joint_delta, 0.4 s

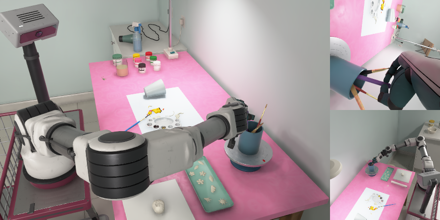R joints 69 72 80 107 -8 19 -152, 926 -138 973, 90 21 -39, -26 96 -9, 0, tips 19 36 107, 19 55 108, 7 44 65, -10 42 57. Camera 430 -850 1518, 23 81 -54, 96 -28 -1

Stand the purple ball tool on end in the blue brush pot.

R495547483496448490505500t500503499i501497498m500500500r500500500
